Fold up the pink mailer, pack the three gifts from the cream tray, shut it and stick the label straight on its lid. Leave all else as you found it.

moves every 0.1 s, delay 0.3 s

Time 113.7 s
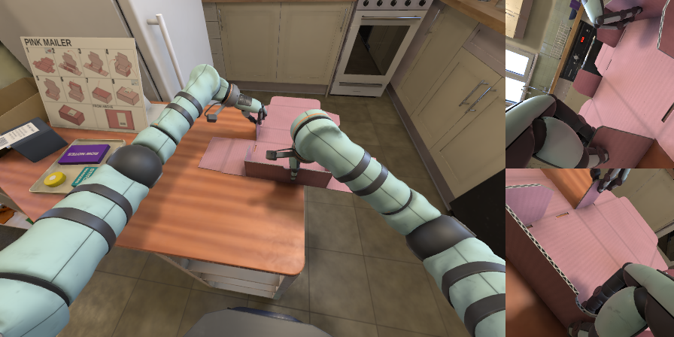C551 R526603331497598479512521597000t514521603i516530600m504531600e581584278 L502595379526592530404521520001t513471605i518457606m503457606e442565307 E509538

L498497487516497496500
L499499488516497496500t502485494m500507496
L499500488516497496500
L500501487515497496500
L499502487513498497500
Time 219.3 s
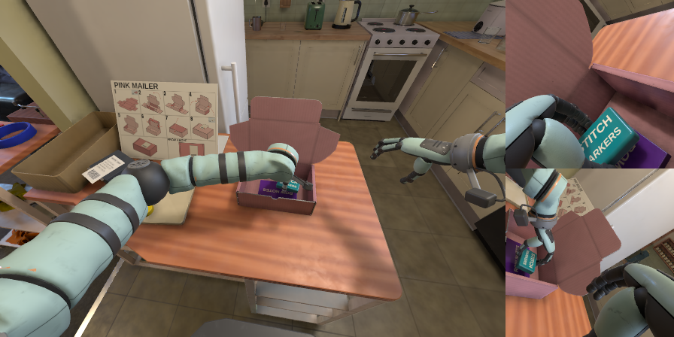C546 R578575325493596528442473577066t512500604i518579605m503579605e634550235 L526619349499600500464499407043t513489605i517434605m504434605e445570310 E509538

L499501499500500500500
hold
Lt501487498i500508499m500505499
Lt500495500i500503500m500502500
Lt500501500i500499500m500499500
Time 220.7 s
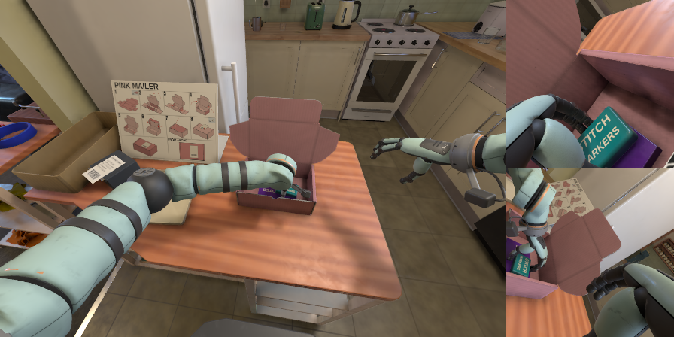C546 R578575325493596528442473577066t512500604i518579605m503579605e634550235 L526625349499600500465500406066t513500605i517421605m503421605e445573309 E509538

L499495498t500501500
L499475498t500499500i500502500e498486505
L499453499t500496500e497474509
L499444500t500495500e498471509
L499448499e500473507
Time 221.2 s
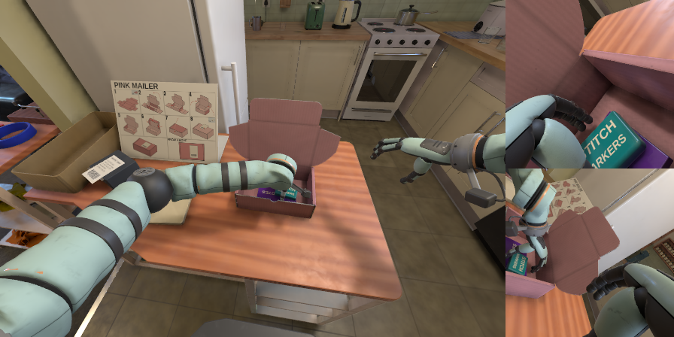C546 R578575325493596528442473577066t512500604i518579605m503579605e634550235 L526621349499600500465500406072t513505604i518421605m503421605e445570309 E509538

L499468499
L499488499
hold
hold
L476499497500503500500
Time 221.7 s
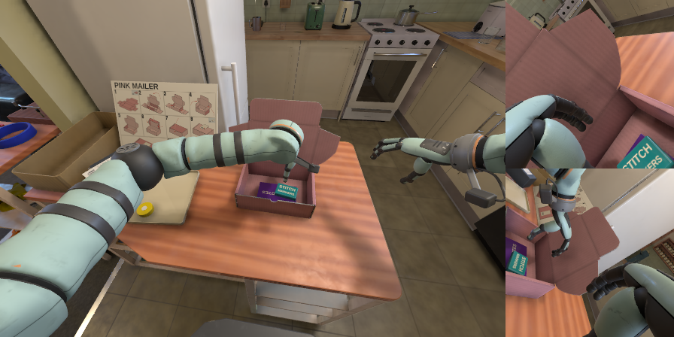C546 R578575325493596528442473577066t512500604i518579605m503579605e634550235 L526601349499600500465500406067t513500604i518421605m503421605e444560313 E509538

L453499493500506500500
L444499492500507499500
L444499492499506500500
L446499492499506500500
L447501492499507500500
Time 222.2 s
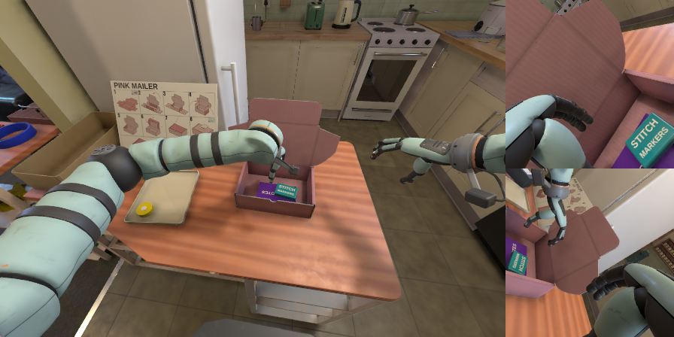C546 R578575325493596528442473577066t512500604i518579605m503579605e634550235 L510601347500600501458501409066t513500604i518421605m503421605e426560310 E509538

L446502492500507500500
L445503492500507501500
L446504492499507501500
L447506493499506500500
L447507493500506500500
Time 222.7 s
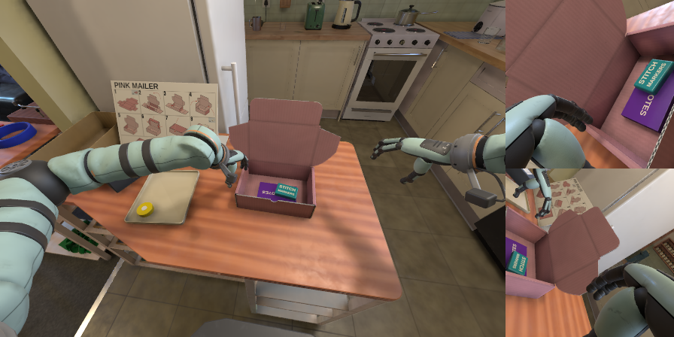C546 R578575325493596528442473577066t512500604i518579605m503579605e634550235 L481602343500600501447501415066t513500604i518421605m503421605e398558298 E509538

L447508492500506500500
L448509493500506500500
L448510493500507500500
L448510493499507500500
L448510493500506501500
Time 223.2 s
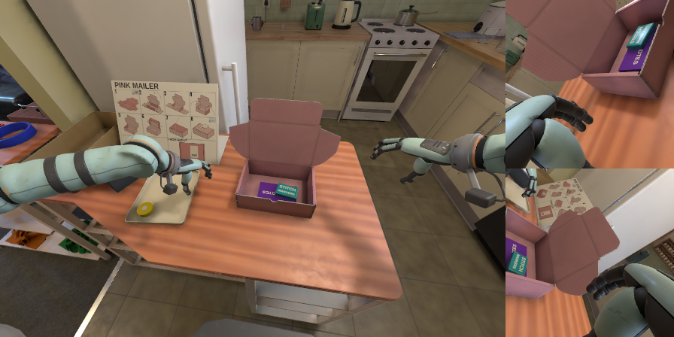C546 R578575325493596528442473577066t512500604i518579605m503579605e634550235 L455606340500600501438501422066t513500604i518421605m503421605e382552282 E509538

L448510493500506501500
L448510492500507501500
L448510492500507501500
L452508493500506500500
L471504496500504500500
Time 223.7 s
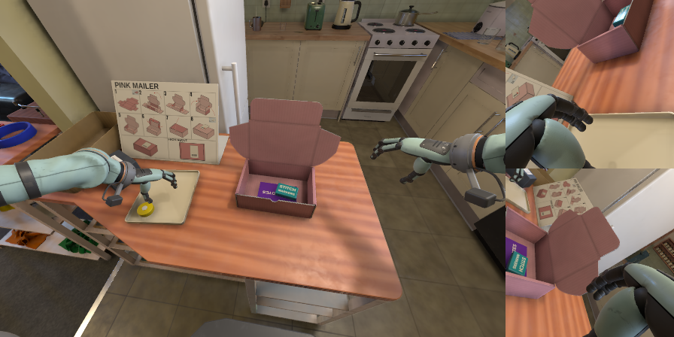C546 R578575326493596528442473577066t512500604i518579605m503579605e634551235 L423613336500600500428500431066t513500604i518421605m503421605e372539263 E509538

L491501498
hold
hold
hold
hold
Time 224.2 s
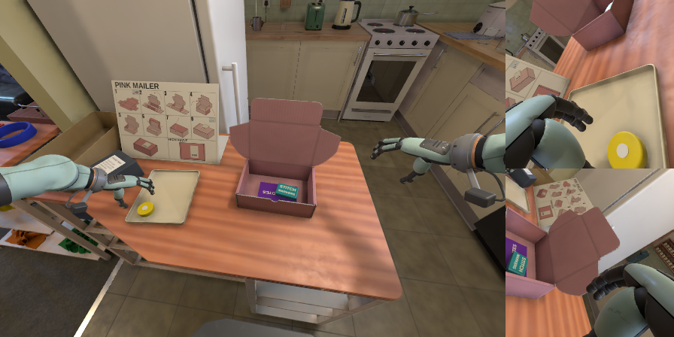C546 R578575326493596528442473577066t512500604i518579605m503579605e634551235 L410616334500600500424500435066t513500604i518421605m503421605e371538260 E509538

hold
L501498499
hold
hold
hold
L501512496
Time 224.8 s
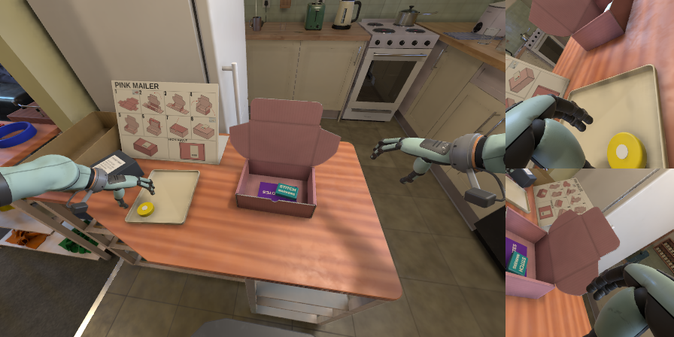C546 R578575326493596528442473577066t512500604i518579605m503579605e634551235 L410616334500600500424500435066t513500604i518421605m503421605e371538260 E509538

L502524494
L502525496
L501520498
L500510498
L500502498
hold
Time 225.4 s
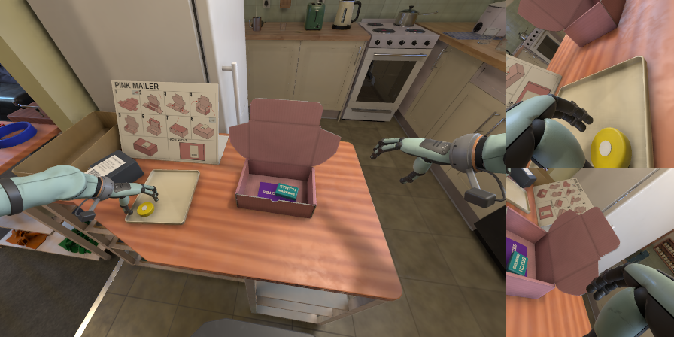C546 R578575326493596528442473577066t512500604i518579605m503579605e634551235 L411625333500600500424500435066t513500604i518421605m503421605e371545261 E509538

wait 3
L500498500
hold
L500498500
hold
hold
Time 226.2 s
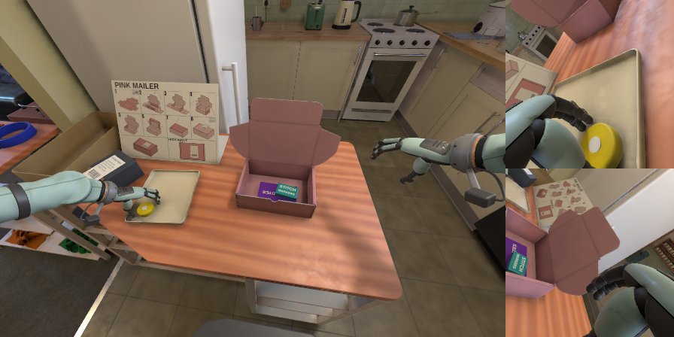C546 R578575326493596528442473577066t512500604i518579605m503579605e634551235 L411627333500600500424500435066t513500604i518421605m503421605e371545261 E509538

hold
Lt500493500i500506500m500505500
hold
Lt500493500i500506500m500505500
Lt500494500i500506500m500505500
Lt499494500i500506500m500505500
Lt499494500i500505500m500505500
Li500505500m500505500
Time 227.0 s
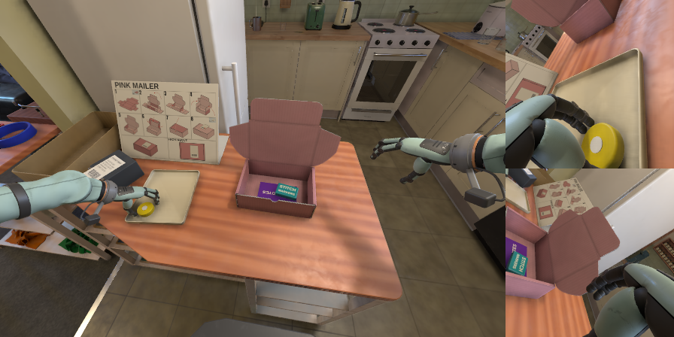C546 R578575326493596528442473577066t512500604i518579605m503579605e634551235 L411627333500600500424500435055t513494604i518427605m503426605e371545261 E509538

Lt500501500i500500501m500505500
Lm500505500
Lm500505500
Lt501496500i500502499m499500500
Lt501489500i500506499m500501500
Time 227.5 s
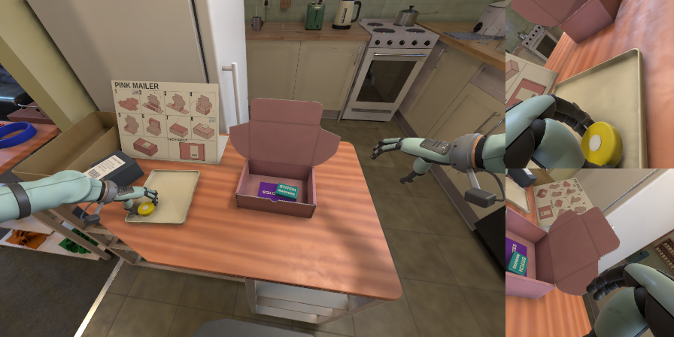C546 R578575326493596528442473577066t512500604i518579605m503579605e634551235 L411627333500600500424500435045t512490604i518432605m504433605e371545261 E509538

Lt501482498i500509498m500503499
Lt501483498i500510499m501505499
Lt501483497i499512498m500507498
hold
L500494499
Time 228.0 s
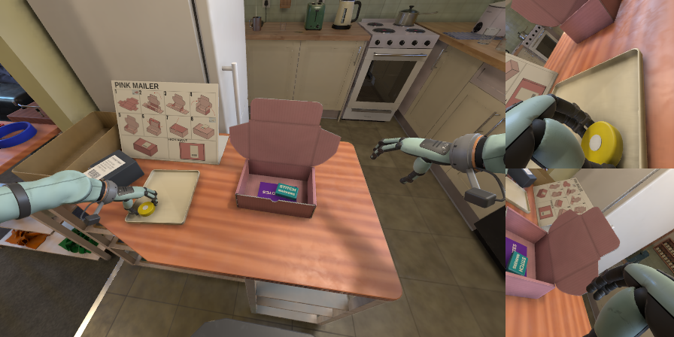C546 R578575326493596528442473577066t512500604i518579605m503579605e634551235 L411627333500600500424500435042t513488604i518432605m503435605e371545261 E509538

L501485499
L505474499
L511465501
L511470501
L505485500
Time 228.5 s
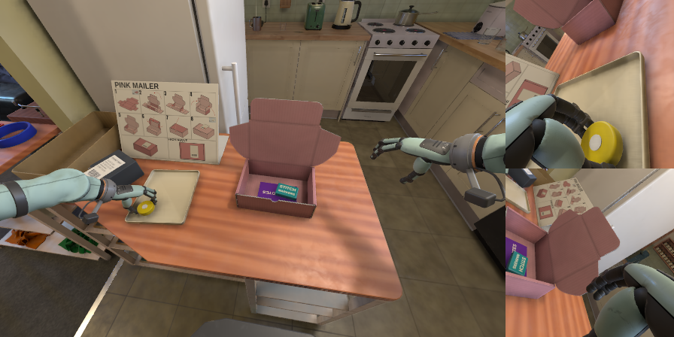C546 R578575326493596528442473577066t512500604i518579605m503579605e634551235 L411623333500600500424500435041t513488604i518433605m503435605e371541260 E509538

Lt500483497m501506499
hold
hold
hold
L522491502500498500500
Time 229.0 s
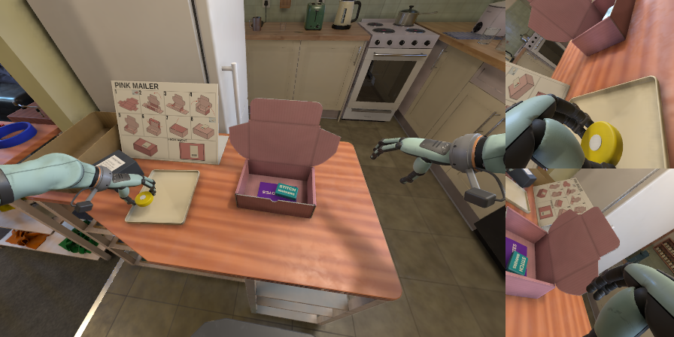C546 R578575326493596528442473577066t512500604i518579605m503579605e634551235 L414614334500600500424500435041t512488604i518433605m503435605e371537260 E509538

L544485506500495500500
L552483508500494500500
L552483507500494500500e508511523
L551484507500493500500e512514528
L551485507500493499500e515517531
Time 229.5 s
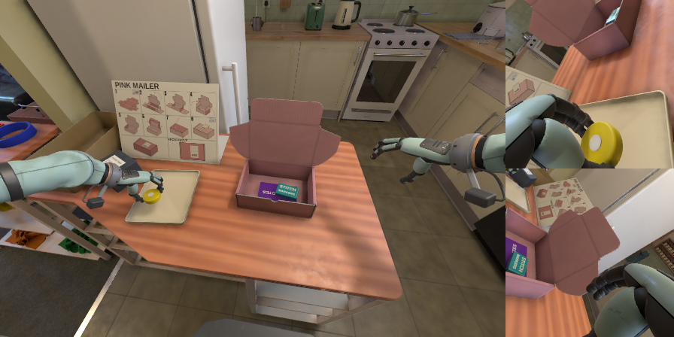C546 R578575326493596528442473577066t512500604i518579605m503579605e634551235 L427610336499600500427500432041t512488604i518433605m503435605e373540265 E509538

L551487507500494499500
L551489507501494500500
L552491507501493500500
L552493507500493499500
L552495507500493499500
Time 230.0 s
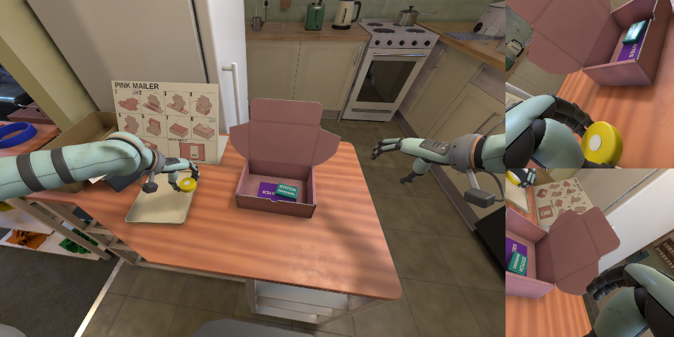C546 R578575326493596528442473577066t512500604i518579605m503579605e634551235 L452604340499600500435499424041t512488604i518433605m503435605e379547279 E509538

L552496507500493499500
L551498507500494500500
L551499507501494500500
L550500507501494499500
L546504506500494499500
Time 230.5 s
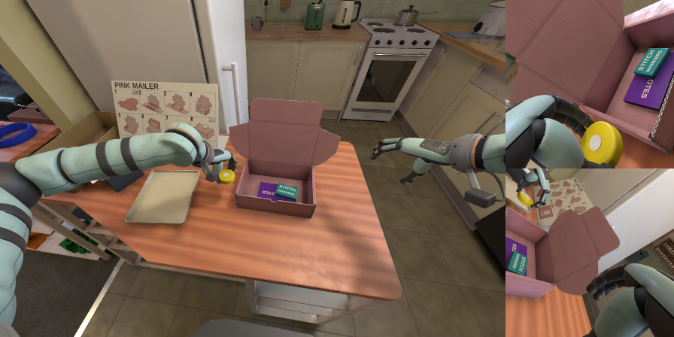C546 R578575325493596528442473577066t512500604i518579605m503579605e634550235 L484601345499600500446499416041t512488604i518433605m503435605e404557302 E509538

L535515504500495500500
L523528503501497500500
L510539501
L501543500
L497537499
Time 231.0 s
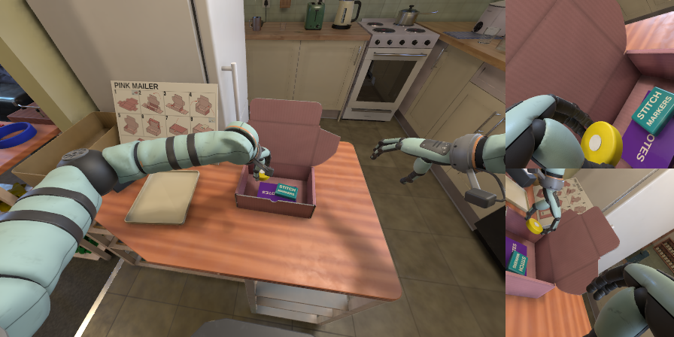C546 R578575325493596528442473577066t512500604i518579605m503579605e634550235 L507604349499600500455499411041t512488604i518433605m503435605e423561310 E509538

L498525498
L499512499
hold
hold
L498501499
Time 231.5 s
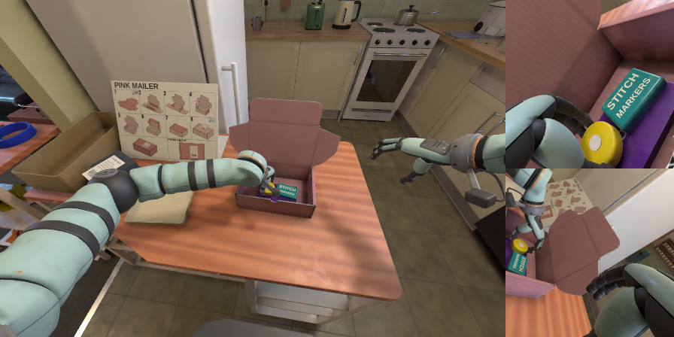C546 R578575325493596528442473577066t512500604i518579605m503579605e634550235 L510624349499600500456500410041t512488604i518433605m503435605e428573307 E509538

Lt501487498i500508499m500505499
Lt500496500i500503500m500502500
Lt500501500i500499500m500499500
Lt500501500i500499500m500498500
Lt500501500i500498500m500498500
Lt500502500i500498500m500497500
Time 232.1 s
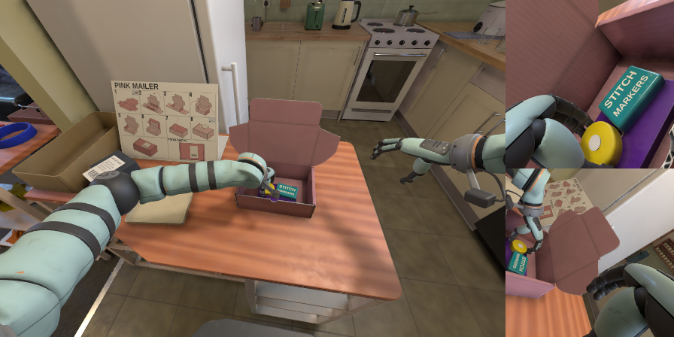C546 R578575326493596528442473577066t512500604i518579605m503579605e634551235 L510624349499600501456500410043t511489604i518432605m503435605e428573307 E509538

Lt500505500i500494500m500493500
Lt501508500i500490500m500488500
Li500489500m501487500
Lt501504500i500495500m501489500
Li500501500m500496500
Li500503500m500502500
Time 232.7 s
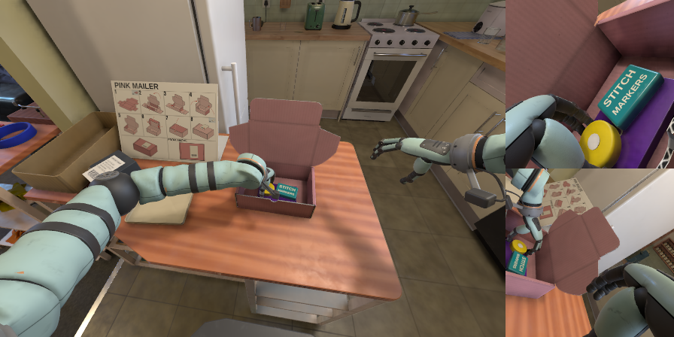C546 R578575325493596528442473577066t512500604i518579605m503579605e634550235 L510625349499600501456500410055t512494604i518426605m503428605e428573307 E509538

Lm500504500
Lt500496500i500502500m500501500
L499495499t500499500i500501500m500502500
L499475499
L499454499t500502500e498474509
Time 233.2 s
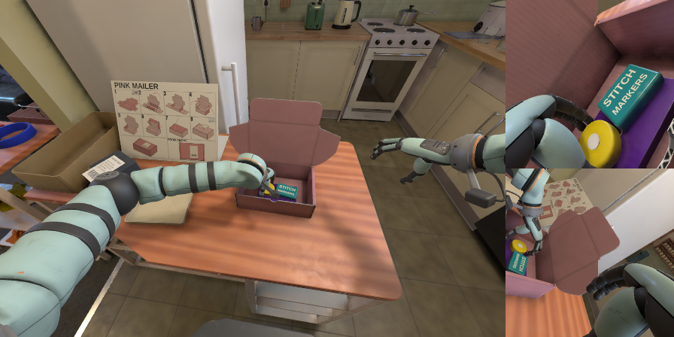C546 R578575325493596528442473577066t512500604i518579605m503579605e634550235 L510625349499600500456500410063t512498604i518423605m504422605e428573307 E509538

L499446499e498467510
L500449499t500501500
L499468499
L499488500
hold
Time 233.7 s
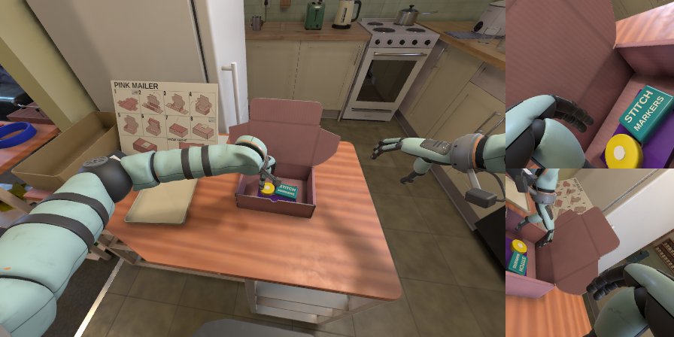C546 R578575325493596528442473577066t512500604i518579605m503579605e634550235 L510609349499600501456500410062t512498604i518423605m504423605e426563310 E509538

L499499499
B500501499
B502506492
B505513482
B505515479
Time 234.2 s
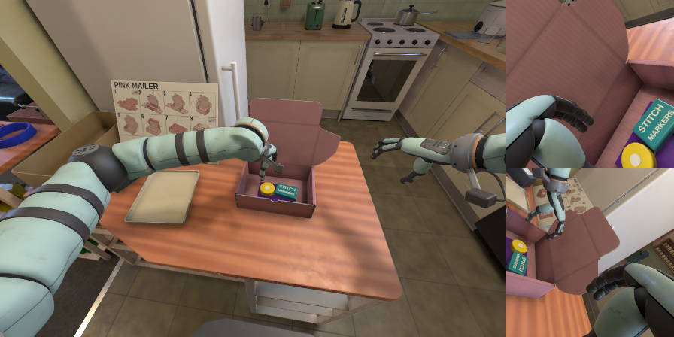C546 R578575325493596528442473577066t512500604i518579605m503579605e634550235 L510601349499600500456500410062t512498604i518423605m504423605e426559311 E509538

B503509488
hold
hold
hold
hold
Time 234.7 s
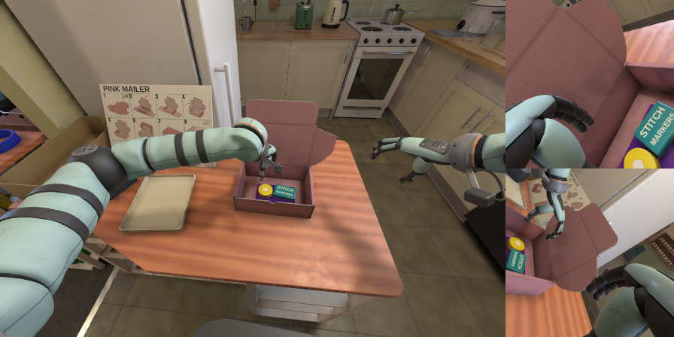C546 R578575325493596528441474577066t512500604i518579605m503579605e635550234 L510601349500600500456500410062t512498604i518423605m504423605e427559310 E509538

hold
hold
R496499502502496500500t500506500i500494500m500495500 L482492498498506498500t500496500i500505500m500505500
R495499504505492500500 L467485495497513496500t501491500i500506500m500503500
R494499505506490500500m500495500 L461483495497515495500t500497500i500502500
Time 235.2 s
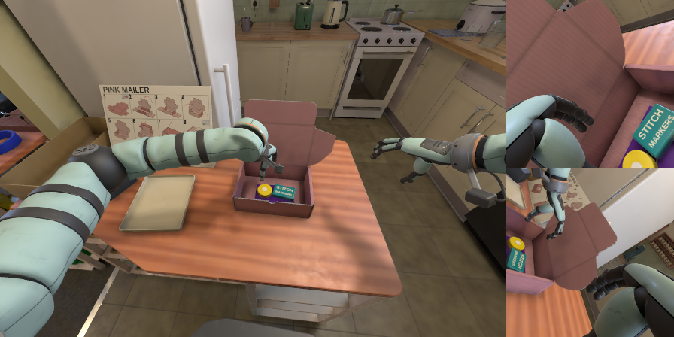C546 R578575325493596528442473577066t512500604i518579605m503579605e633550235 L510601349499600500456500410062t512498604i518423605m504423605e426559311 E509538

R493499505506490501500t500504500i500497500m500499500 L461483495496515495500t500494500i500504500m500503500
R494499506505490501500t501510500i500494500m500497500 L462483496496516495500t500501500i499500500m500502500
R494500506505490500500t500501500i500499500m500498500 L463484497496516495500i499500500
R494500506506491500500t500498500i500501500 L467486497498515495500i500499500
R495500505506491501500 L472487498500515495500
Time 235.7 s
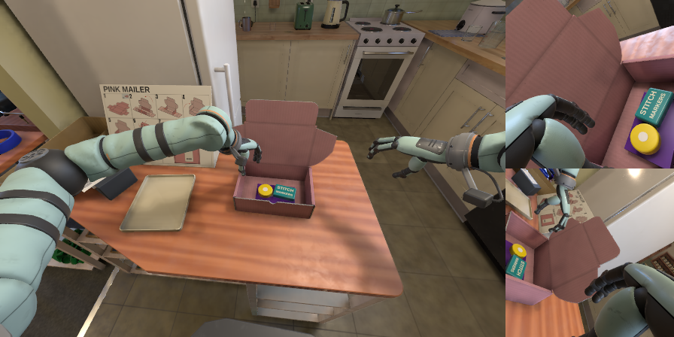C546 R575575329487593535431466564053t513507604i518572605m503574605e633557238 L493594347506600494436499424051t513491604i518429605m504427605e404555303 E509538

R495500505505490501500 L478488500503515495500
R495500506505490500500 L484489502505514495500
R495499506506491500500 L489492503508513494500
R494499506506491501500 L494494504510513494500
R494499505505490501500 L496494505511513494500
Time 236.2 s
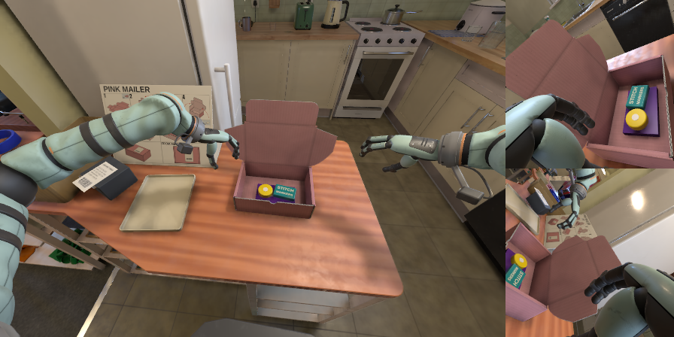C546 R572576333479589541421460546052t513507604i518572605m504572605e630565242 L478587347513599493417507445052t513493604i518428605m504428605e393554295 E509538

R495500506505490500500 L496495505511513494500
R495500506506491500500 L496495505511513494500
R495500506506491500500 L497495504511513494500
R495499506505490500500 L497495504511513494500
R495499506505490501500 L497495505511513494500
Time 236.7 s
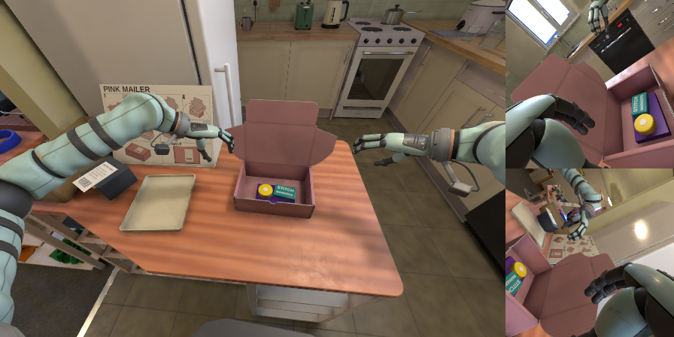C546 R569576337470584545414455526052t513507604i518572605m504572605e625572248 L475584350525597507408525471052t513493604i518428605m504428605e392561291 E509538

R495500505505491501500 L497495506512513494500
R495500505506491500500 L496495505512513493500
R495499506506490500500 L496496505511513493500
R495499506505490500500 L497495505511513494500
R495500506505491500500 L497495505511513494500
